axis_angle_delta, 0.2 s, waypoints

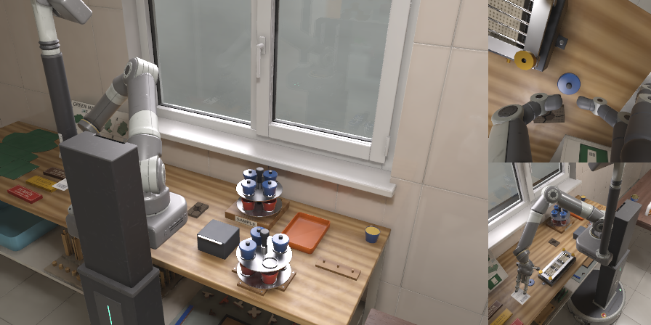R 317 501 74, -1 1 -100, -35 94 1, 23, tips 0 -24 158, 30 124 158, 0 22 160, -30 125 157. Base. Camera -849 -876 1098, 76 44 -48, 49 -87 0

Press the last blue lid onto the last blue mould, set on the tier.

position: 0.0 0.0 -0.1; rotation: -0.86 -0.52 -0.03 0.4; thumb: 0.0 0.0 0.0; index: 0.0 0.2 -0.2; middle: 0.0 0.0 0.0; ring: 0.0 0.1 -0.1
base: 0.0 0.0 0.0
